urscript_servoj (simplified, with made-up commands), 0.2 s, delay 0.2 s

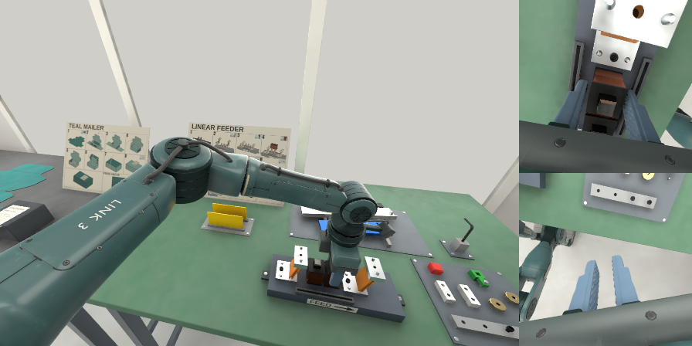R joints 107 89 -86 118 -79 108 6, 325 -409 232, -1 1 -100, 42 -91 -1, 18. L joints 95 -4 -106 78 98 -74 -9, 429 -98 71, 1 -2 -100, -100 -1 -1, 43. Torso joints 381. Base. Head 11 31. Camera 117 18 512, 84 17 -52, 20 -98 0
right: servoj([1.8628, 1.5616, -1.5020, 2.0677, -1.3778, 1.8845, 0.1047])
right: rq_move(214)
left: servoj([1.6500, -0.0686, -1.8532, 1.3596, 1.7065, -1.2870, -0.1624])
left: rq_move(156)
set_torso([0.381])
set_base([0.000, 0.000, 0.0000])
set_head([0.1984, 0.5447])

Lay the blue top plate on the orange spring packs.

right: servoj([1.8627, 1.5527, -1.5008, 2.0638, -1.3763, 1.8850, 0.1012])
right: rq_move(122)
left: servoj([1.6526, -0.0675, -1.8501, 1.3604, 1.7088, -1.2905, -0.1633])
left: rq_move(136)
set_base([0.000, 0.000, -0.0001])
